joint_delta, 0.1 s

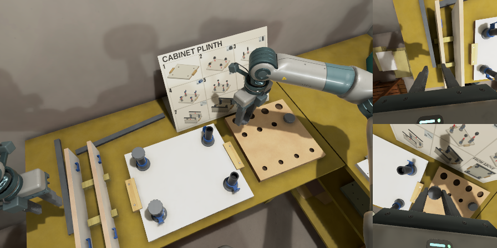R joints 97 44 -86 102 -83 97 -138, 603 -247 128, 0 0 -100, 28 -96 0, 44. L joints 131 63 -124 108 107 -88 39, 532 422 169, 0 0 -100, 0 -100 0, 44. Torso joints 604. Base. Camera 245 114 817, 50 -19 -84, -37 -93 -1

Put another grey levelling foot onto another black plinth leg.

R506447511481508511415490 B500500500
